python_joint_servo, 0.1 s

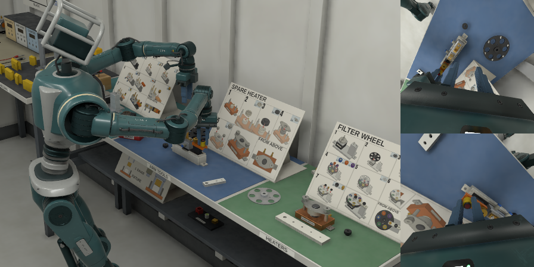R joints 79 12 -76 69 -105 97 165, 543 -45 105, 0 0 -100, -94 35 -1, 19. L joints 101 25 -88 77 -82 98 -172, 529 117 235, 1 -1 -100, 70 71 0, 38. Torso joints 444. Base. Camera -252 -2197 1193, 31 85 -42, 94 -34 1
right.servo_j([1.374, 0.211, -1.326, 1.197, -1.831, 1.687, 2.877])
right.gripper.move(0.019)
left.servo_j([1.760, 0.441, -1.532, 1.352, -1.428, 1.715, -2.996])
left.gripper.move(0.038)
torso.move(0.444)
base.move(0.000, 0.000, 0.000)

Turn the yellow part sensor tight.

right.servo_j([1.374, 0.211, -1.326, 1.197, -1.831, 1.687, 2.886])
right.gripper.move(0.032)
